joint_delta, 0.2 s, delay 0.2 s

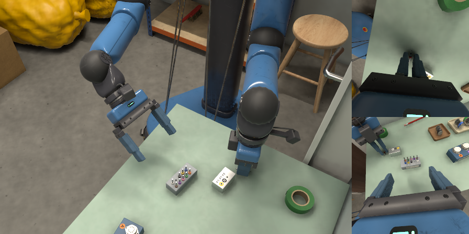R joints -23 32 67 45 -72 118, 608 167 83, 12 78 -62, 99 -15 0, 94. L joints 19 18 93 0 -110 -91, 515 362 18, 1 0 -100, 95 31 1, 15. Torso joints 672. Camera 976 480 744, -53 -37 -76, -55 84 -2

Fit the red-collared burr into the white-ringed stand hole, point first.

R500500499500500500500 L501503484503505503500
